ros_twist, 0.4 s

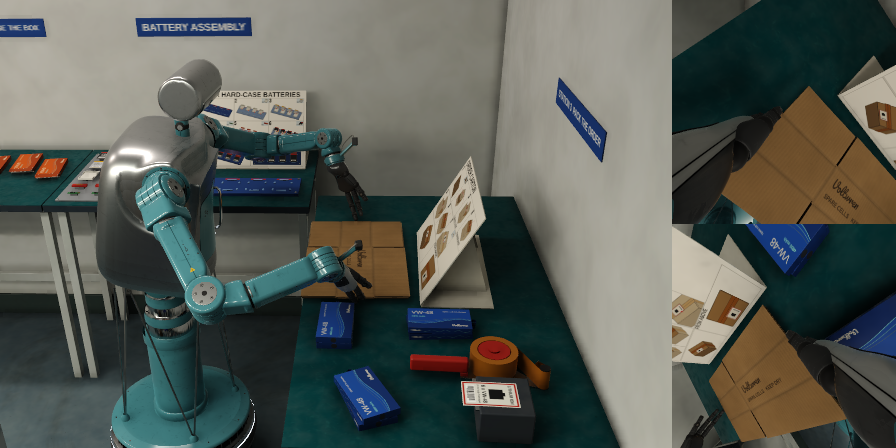R 550 -194 110, 2 100 -5, 31 -5 -95, 28, tips 56 104 74, 27 143 97, 5 151 104. L 550 222 97, 13 -92 -38, -29 -40 87, 29, tips 56 -104 74, 27 -143 97, 5 -152 103. Base. Camera 583 -1880 1066, -3 89 -45, 100 3 -1

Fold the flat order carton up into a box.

right_twist: {linear: {x: -0.001, y: 0.037, z: 0.010}, angular: {x: 0.00, y: 0.00, z: 0.00}}
right_gripper: {position: 0.030}
right_thumb: {thumb_x: 0.000, thumb_y: 0.000, thumb_z: 0.000}
right_index: {index_x: 0.000, index_y: 0.000, index_z: 0.000}
right_middle: {middle_x: 0.001, middle_y: 0.004, middle_z: -0.003}
left_twist: {linear: {x: 0.001, y: -0.017, z: 0.001}, angular: {x: 0.00, y: 0.00, z: 0.00}}
left_gripper: {position: 0.029}
left_thumb: {thumb_x: 0.000, thumb_y: 0.000, thumb_z: 0.000}
left_index: {index_x: 0.000, index_y: 0.000, index_z: 0.000}
left_middle: {middle_x: 0.001, middle_y: -0.002, middle_z: -0.002}
cmd_vel: {linear: {x: 0.000, y: 0.000}, angular: {z: 0.000}}
